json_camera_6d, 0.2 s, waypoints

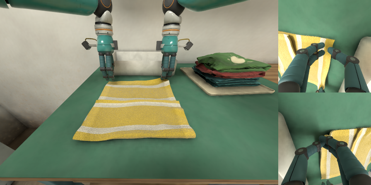R 110 -68 393, 0 90 43, 1 43 -90, 0, tips 0 -6 143, 12 -6 144, -12 0 146. L -122 -70 393, 0 90 43, -1 -43 90, 6, tips 0 16 144, 12 -8 147, -12 -6 147. Base. Head 0 36. Camera 216, 0 -81 -58
{"right": {"position": [0.110, -0.068, 0.393], "rotation": [1.000, -0.004, 0.006, 0.007, 0.434, -0.901], "gripper": 0.000, "thumb": [0.000, -0.006, 0.143], "index": [0.012, -0.006, 0.144], "middle": [-0.012, 0.000, 0.146]}, "left": {"position": [-0.122, -0.070, 0.393], "rotation": [-1.000, 0.005, -0.013, -0.014, -0.430, 0.903], "gripper": 0.006, "thumb": [0.000, 0.016, 0.144], "index": [0.012, -0.008, 0.147], "middle": [-0.012, -0.006, 0.147]}, "base": [0.000, 0.000, 0.000], "head": [0.002, 0.621]}

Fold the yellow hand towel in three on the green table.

{"right": {"position": [0.110, -0.065, 0.397], "rotation": [1.000, -0.004, 0.005, 0.007, 0.434, -0.901], "gripper": 0.000, "thumb": [0.000, -0.018, 0.144], "index": [0.012, 0.015, 0.146], "middle": [-0.012, 0.016, 0.146]}, "left": {"position": [-0.122, -0.068, 0.394], "rotation": [-1.000, 0.005, -0.013, -0.014, -0.430, 0.903], "gripper": 0.043, "thumb": [0.000, 0.032, 0.144], "index": [0.012, -0.032, 0.148], "middle": [-0.012, -0.027, 0.147]}, "base": [0.000, 0.000, 0.000], "head": [0.003, 0.620]}
